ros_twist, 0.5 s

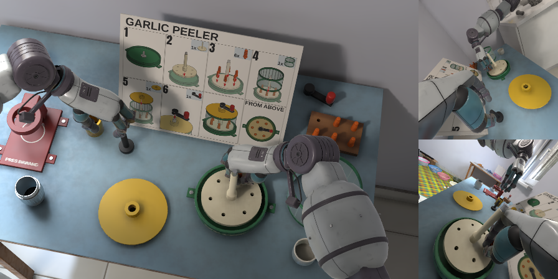R 562 -253 49, 2 10 -99, 21 97 10, 0, tips 21 50 152, 30 63 153, 6 71 154. L 592 66 154, 0 -1 -100, -7 100 -1, 32, tips 22 -32 153, 30 -84 154, 6 -85 154. Camera 33 -260 1387, 42 7 -91, 16 -99 0

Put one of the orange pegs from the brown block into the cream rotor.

right_twist: {linear: {x: -0.003, y: 0.001, z: 0.021}, angular: {x: 0.00, y: 0.00, z: 0.00}}
right_gripper: {position: 0.000}
right_thumb: {thumb_x: 0.000, thumb_y: 0.002, thumb_z: -0.002}
right_index: {index_x: -0.001, index_y: -0.004, index_z: -0.002}
right_middle: {middle_x: 0.000, middle_y: 0.000, middle_z: 0.000}
left_twist: {linear: {x: 0.001, y: 0.001, z: 0.000}, angular: {x: 0.00, y: 0.00, z: 0.00}}
left_gripper: {position: 0.032}
left_thumb: {thumb_x: 0.000, thumb_y: 0.000, thumb_z: 0.000}
left_index: {index_x: 0.000, index_y: 0.000, index_z: 0.000}
left_middle: {middle_x: 0.000, middle_y: 0.000, middle_z: 0.000}
